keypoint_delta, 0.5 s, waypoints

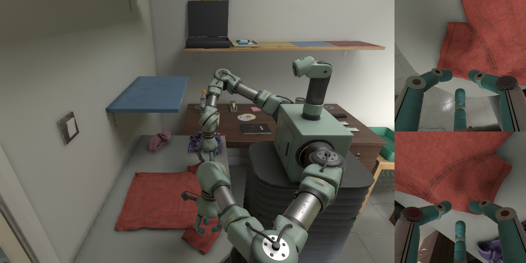R 47 704 965, 1 100 0, -25 0 97, 33, tips 0 -25 147, 21 13 147, -21 12 147. L 25 688 549, -5 100 -1, -18 0 98, 30, tips 0 23 147, 20 -11 147, -20 -12 146. Base. Camera 1543, -1 48 88, 100 2 0

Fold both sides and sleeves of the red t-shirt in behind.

R465471511504499506495499494t500500500i500500500m500500500 L427459506447494479502500496t500500500i500500500m500500500 B500500499
